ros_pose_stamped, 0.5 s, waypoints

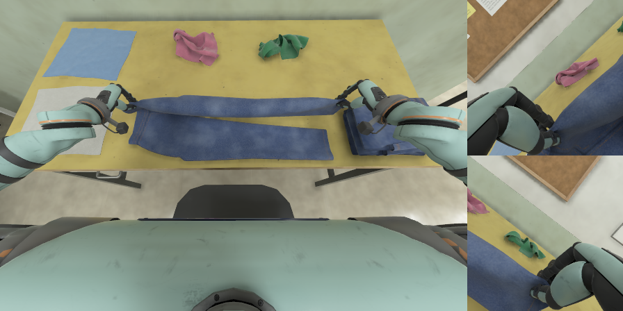R 426 -313 943, 38 21 -90, 92 0 39, 0, tips 14 31 104, 18 42 105, 4 40 105. L 444 318 910, 38 -8 -92, -92 -1 -38, 1, tips 12 -28 105, 18 -41 105, 2 -41 106. Base. Head 0 63. Camera 125 0 1325, 32 0 -95, 0 -100 0
right_pose: {position: {x: 0.4257, y: -0.3135, z: 0.9430}, orientation: {x: 0.673, y: 0.706, z: 0.211, w: 0.065}}
right_gripper: {position: 0.0000}
right_thumb: {thumb_x: 0.0137, thumb_y: 0.0307, thumb_z: 0.1042}
right_index: {index_x: 0.0184, index_y: 0.0417, index_z: 0.1054}
right_middle: {middle_x: 0.0038, middle_y: 0.0398, middle_z: 0.1049}
left_pose: {position: {x: 0.4438, y: 0.3178, z: 0.9104}, orientation: {x: -0.689, y: 0.697, z: -0.166, w: 0.110}}
left_gripper: {position: 0.0006}
left_thumb: {thumb_x: 0.0122, thumb_y: -0.0281, thumb_z: 0.1048}
left_index: {index_x: 0.0180, index_y: -0.0414, index_z: 0.1053}
left_middle: {middle_x: 0.0022, middle_y: -0.0412, middle_z: 0.1058}
base: {forward: 0.0000, left: 0.0000, turn_left: 0.000}
head: {pan: -0.001, tilt: 1.100}

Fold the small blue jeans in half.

right_pose: {position: {x: 0.3781, y: -0.3146, z: 0.9093}, orientation: {x: 0.624, y: 0.687, z: 0.334, w: 0.163}}
right_thumb: {thumb_x: 0.0170, thumb_y: 0.0636, thumb_z: 0.0857}
right_index: {index_x: 0.0142, index_y: 0.0177, index_z: 0.0914}
right_middle: {middle_x: 0.0043, middle_y: 0.0287, middle_z: 0.0982}
left_pose: {position: {x: 0.4091, y: 0.3188, z: 0.8910}, orientation: {x: -0.646, y: 0.673, z: -0.293, w: 0.211}}
left_gripper: {position: 0.0000}
left_thumb: {thumb_x: 0.0173, thumb_y: -0.0648, thumb_z: 0.0849}
left_index: {index_x: 0.0143, index_y: -0.0165, index_z: 0.0904}
left_middle: {middle_x: 0.0043, middle_y: -0.0296, middle_z: 0.0986}
base: {forward: -0.0001, left: -0.0001, turn_left: 0.000}
head: {pan: -0.002, tilt: 1.099}
